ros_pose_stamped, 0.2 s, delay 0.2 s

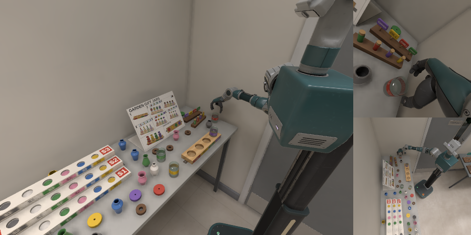R 241 -706 112, -7 -10 -99, 81 -58 0, 63, tips 15 8 124, 24 86 126, 7 86 126, -10 41 66, -21 39 60. Base. Camera 349 553 780, 15 -84 -53, -98 -19 3
pose: {position: {x: 0.2412, y: -0.7057, z: 0.1124}, orientation: {x: 0.887, y: 0.457, z: -0.056, w: 0.030}}
gripper: {position: 0.0627}
thumb: {thumb_x: 0.0153, thumb_y: 0.0079, thumb_z: 0.1243}
index: {index_x: 0.0240, index_y: 0.0856, index_z: 0.1256}
middle: {middle_x: 0.0067, middle_y: 0.0855, middle_z: 0.1257}
ring: {ring_x: -0.0098, ring_y: 0.0406, ring_z: 0.0655}
little: {little_x: -0.0210, little_y: 0.0389, little_z: 0.0597}
base: {forward: 0.0000, left: 0.0000, turn_left: 0.000}

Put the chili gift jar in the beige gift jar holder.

pose: {position: {x: 0.2423, y: -0.7010, z: 0.0950}, orientation: {x: 0.887, y: 0.457, z: -0.056, w: 0.030}}
gripper: {position: 0.0624}
thumb: {thumb_x: 0.0150, thumb_y: 0.0076, thumb_z: 0.1242}
index: {index_x: 0.0240, index_y: 0.0855, index_z: 0.1256}
ring: {ring_x: -0.0098, ring_y: 0.0406, ring_z: 0.0657}
little: {little_x: -0.0207, little_y: 0.0390, little_z: 0.0597}
base: {forward: 0.0002, left: 0.0000, turn_left: -0.001}
